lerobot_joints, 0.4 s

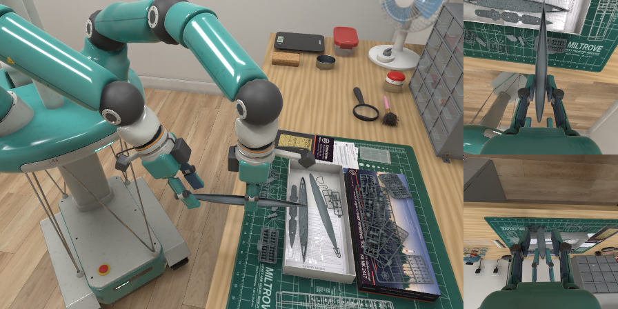R joints -32 59 75 -15 32 -9, 582 158 890, 28 34 -90, -76 65 0, 40. L joints 2 61 42 -20 77 -127, 657 248 883, 0 0 -100, 77 -64 0, 20. Torso joints 515. Camera 978 -24 1402, -60 41 -69, 57 82 0
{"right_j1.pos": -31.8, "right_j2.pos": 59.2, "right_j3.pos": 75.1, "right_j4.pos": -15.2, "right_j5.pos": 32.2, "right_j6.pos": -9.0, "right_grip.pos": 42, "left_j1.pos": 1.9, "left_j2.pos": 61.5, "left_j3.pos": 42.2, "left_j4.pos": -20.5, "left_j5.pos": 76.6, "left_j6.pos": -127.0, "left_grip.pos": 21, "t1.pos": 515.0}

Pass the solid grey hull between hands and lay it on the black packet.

{"right_j1.pos": -31.1, "right_j2.pos": 47.2, "right_j3.pos": 90.9, "right_j4.pos": -16.7, "right_j5.pos": 28.5, "right_j6.pos": -7.8, "right_grip.pos": 41, "left_j1.pos": 6.3, "left_j2.pos": 56.0, "left_j3.pos": 51.5, "left_j4.pos": -20.9, "left_j5.pos": 71.5, "left_j6.pos": -130.3, "left_grip.pos": 11, "t1.pos": 514.9}
